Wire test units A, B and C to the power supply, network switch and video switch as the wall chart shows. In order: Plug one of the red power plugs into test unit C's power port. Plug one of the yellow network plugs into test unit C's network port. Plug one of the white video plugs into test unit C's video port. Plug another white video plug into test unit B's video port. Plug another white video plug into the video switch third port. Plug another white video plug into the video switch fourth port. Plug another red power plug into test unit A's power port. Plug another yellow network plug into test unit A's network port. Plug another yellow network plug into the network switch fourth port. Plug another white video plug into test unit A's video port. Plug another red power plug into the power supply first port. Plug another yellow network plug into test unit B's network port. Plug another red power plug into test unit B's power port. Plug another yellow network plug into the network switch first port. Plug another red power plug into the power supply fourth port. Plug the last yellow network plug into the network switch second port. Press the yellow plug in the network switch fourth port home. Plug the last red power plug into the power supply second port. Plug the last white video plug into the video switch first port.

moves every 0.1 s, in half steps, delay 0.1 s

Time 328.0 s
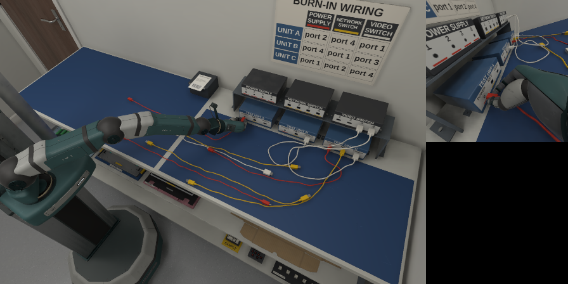C552 R508731461535551578588511454002t516535625i516558626m506545563e389667400

R502500505
hold
Rt502511497i502490497
Rt502512496i502488496
Rt502514495i502486495
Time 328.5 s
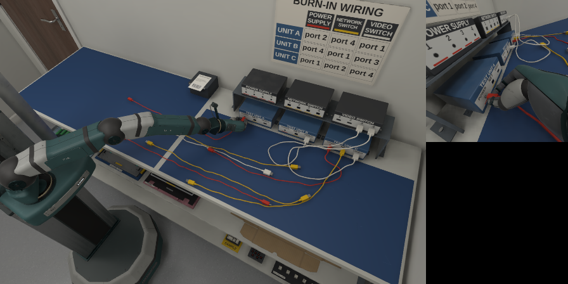C552 R508731462535551579588512454002t516535625i516558626m506545563e389668400

R501500503t503518493i503482493
R502500505t504526489i505474488m500500501
R501500507500498500500t504528488i506472487
R501500512i506471486
R500500513
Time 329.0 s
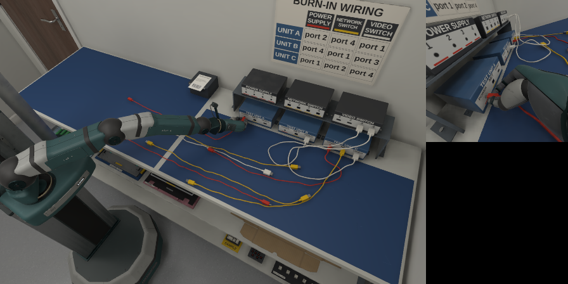C552 R508731462534551579588512454000t516537624i516558626m506545563e389669401

R500500515m500500499
R500502515
R501502516498498499500
R500502520
R501502522501498498500
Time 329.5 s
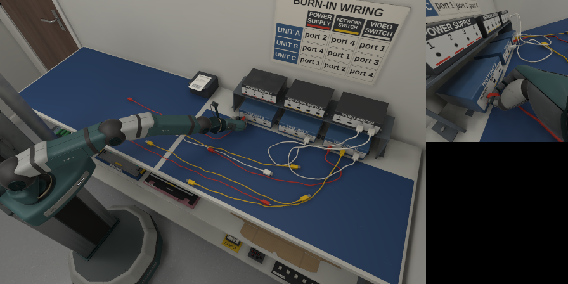C552 R508731463534552579588511454000t516537624i516558626m506545563e389670401

R500502524t503527488
R498502523500498500500
hold
R497500516
R500500511
